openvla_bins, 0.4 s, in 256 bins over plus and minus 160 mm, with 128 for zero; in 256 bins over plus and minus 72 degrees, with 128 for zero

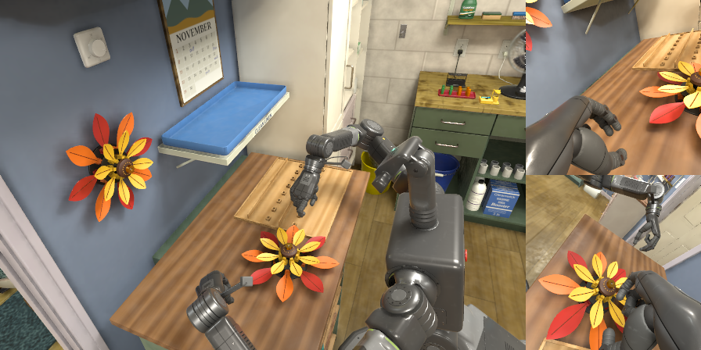R 150 122 1131, 5 82 57, -57 49 -66, 28, tips 16 17 107, 16 77 108, 6 44 74, -10 40 64, -22 40 58. L -100 336 952, 29 57 77, 46 62 -64, 26, tips 15 -26 124, 24 -68 126, 6 -67 125, -10 -40 66, -21 -39 60. Base. Camera 920, -6 -82 -57

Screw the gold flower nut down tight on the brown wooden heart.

155 104 151 129 141 137 75 128 128 128 128 128 128 128 128 128 128 128 128 128 127 130 128 128 128 128 128 128 70 128 128 128 128 128 128 128 128 128 128 128 128 128 128 128 128 128 128
